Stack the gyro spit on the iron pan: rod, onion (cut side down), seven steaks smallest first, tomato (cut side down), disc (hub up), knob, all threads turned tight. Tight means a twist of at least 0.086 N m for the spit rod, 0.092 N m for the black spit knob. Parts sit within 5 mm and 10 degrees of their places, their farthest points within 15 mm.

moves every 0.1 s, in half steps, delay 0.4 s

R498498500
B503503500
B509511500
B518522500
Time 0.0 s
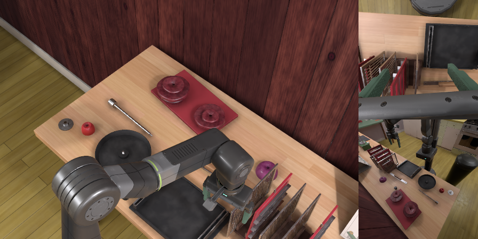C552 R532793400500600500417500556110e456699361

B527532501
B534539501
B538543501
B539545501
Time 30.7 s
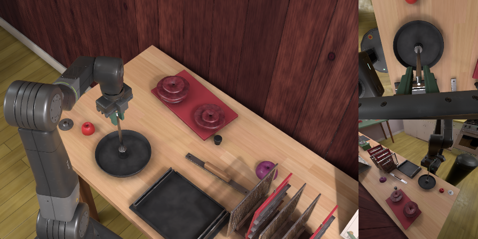C552 R451804484500600500560500580019e423696411

R500498498500394500500
R500500498500394500500
R500500500500394500500
R500500500500394500500
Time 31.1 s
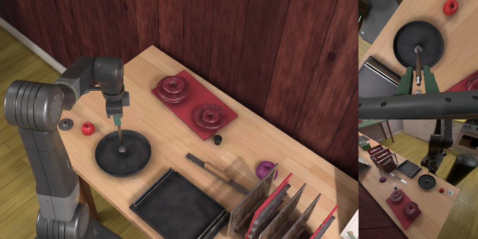C552 R451804484500600500483500598019e423696411

R498500498500392500500
R498500498500394500500
R500498498500394500500
R500498500500394498500
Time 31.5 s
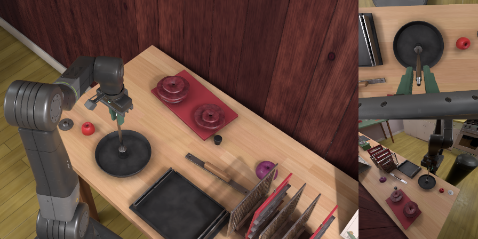C552 R451804484500600500417500555019e423696411

R500500500500394498500
R500500498500394500500
R500498498500394500500
R500498498500394500500
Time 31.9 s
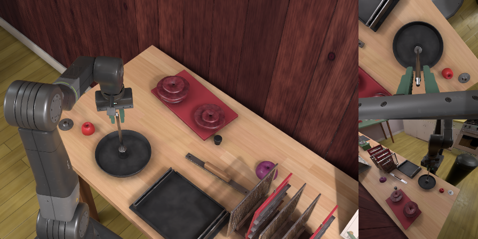C552 R451804484500600500403500477019e423696411

R500500500500392500500
R500500500500392500500
R500500498500394500500
R500500498500394500500
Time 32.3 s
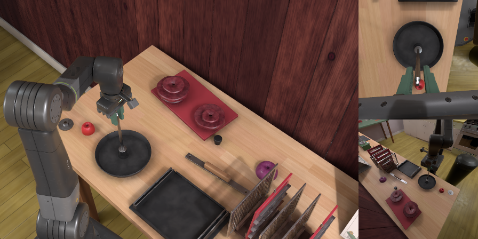C552 R451804484500600500450500414019e423696411

R500498498500394500500
R500498500500394500500
R500500500500398500500
R500500498500430500500
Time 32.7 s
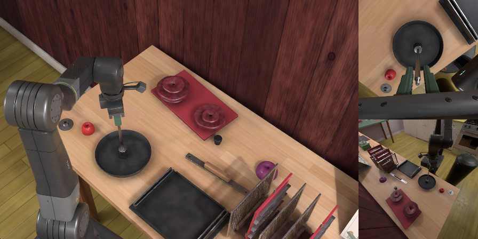C552 R451804484500600500529500404019e423696411

R500500498500472500500
hold
hold
hold
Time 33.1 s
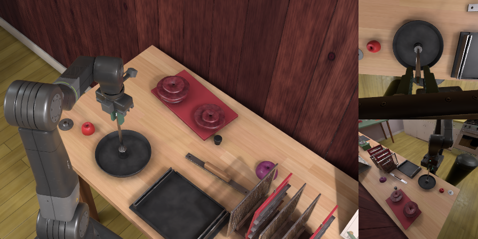C552 R451804484500600500587500451019e423696411

hold
R500498500500500500481
hold
hold
R500500498
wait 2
R500500498500518500500
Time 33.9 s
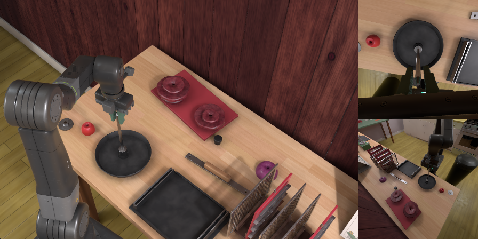C552 R451804484500600500590500456019e423696411

R500500498502558500500
R500500498502592500500
R500500498500604500500
R500500498500606500500
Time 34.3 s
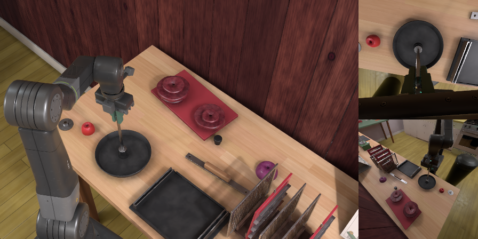C552 R451804484500600500590500456009e423696411

R500500498500608500500
R500500498500606500500
R500500498500606500500
R500500498500606500500
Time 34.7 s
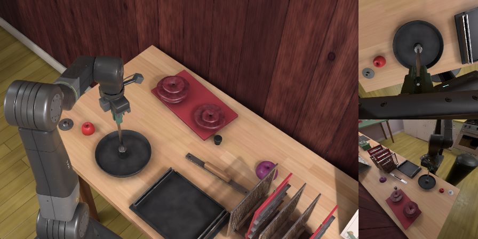C552 R451804484500600500549500413009e423696411

R501500496500606500500
R501500496500606500500
R501500496500606500500
R501500496500608500500
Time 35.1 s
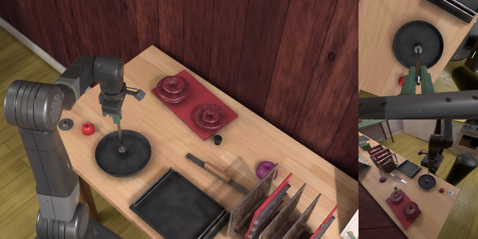C552 R451804484500600500470500404009e423696411

R501500496500608500500
R501500496500606500500
R499500496500606500500
R499500496500606500500
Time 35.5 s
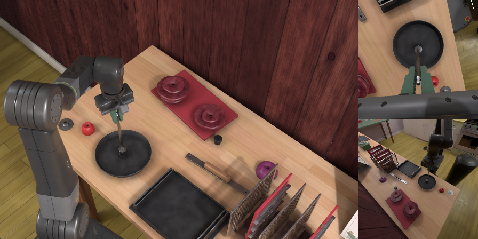C552 R451804485500600500410500456009e423696411

R499500496500606500500
R499500496500606500500
R499500496500606500500
R499500496500606500500
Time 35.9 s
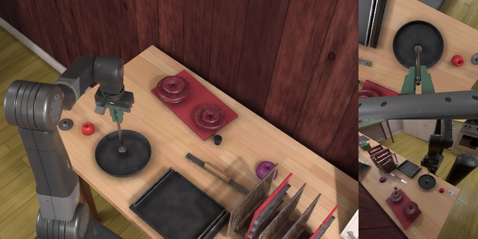C552 R451804485500600500406500535009e423696411

R498500498500606500500
R498500498500606500500
R498500498500606500500
R498500498500608500500
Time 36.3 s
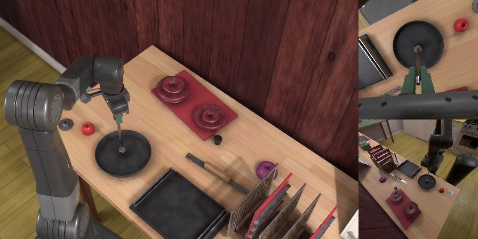C552 R451804484500600500461500592009e423696411

R498500498500608500500
R498500498500606500500
R500500498500606500500
R500500498500590500510
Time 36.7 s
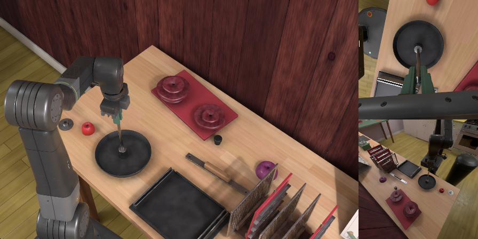C552 R451804484500600500540500592009e423696411

R498500498500548500500
hold
R500500498
R500500500500482500500
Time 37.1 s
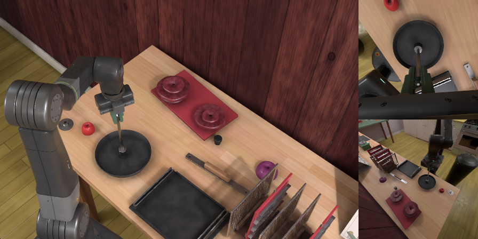C552 R451804484500600500594500533009e423696411

R500500500500442500500
R500500500500408500500
R500498498500394500500
R500498498500394500500
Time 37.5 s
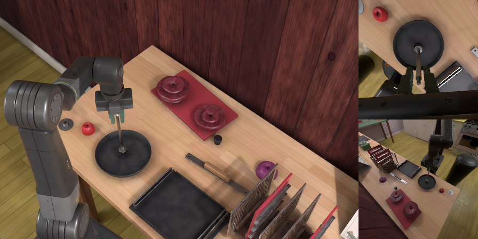C552 R451805484500600500599500512019e423696411

R500500498500394500500
R500500500500394500500
R500500500500394500500
R500498498500394500500
